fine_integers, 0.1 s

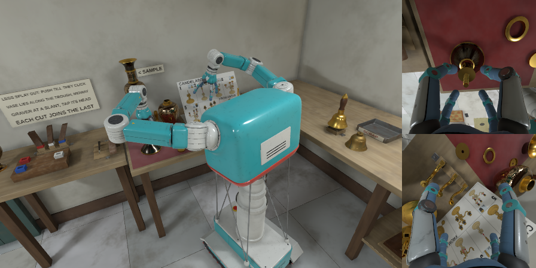R 444 -72 251, 30 16 -94, 93 -26 26, 126, tips 0 -73 123, 72 0 123, 0 72 123, -72 0 123. L 499 309 139, 0 0 -100, 43 -90 0, 59, tips 0 36 123, 36 0 123, 0 -36 123, -36 0 123. Base. Camera -555 665 735, 70 -47 -53, -60 -80 -9
44372,-7203,25102,23894,18721,5281,12610,0,-7255,12322,7240,0,12327,0,7237,12328,-7239,0,12327,49859,30928,13942,30619,6842,8,5878,0,3595,12284,3621,0,12297,0,-3623,12306,-3579,0,12286,0,0,0

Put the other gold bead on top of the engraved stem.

44344,-7225,25090,23892,18725,5289,12610,0,-7253,12323,7235,0,12329,0,7235,12329,-7235,0,12329,48660,28336,16795,30430,6797,1335,5947,0,3621,12285,3664,0,12303,0,-3667,12311,-3609,0,12265,0,0,0
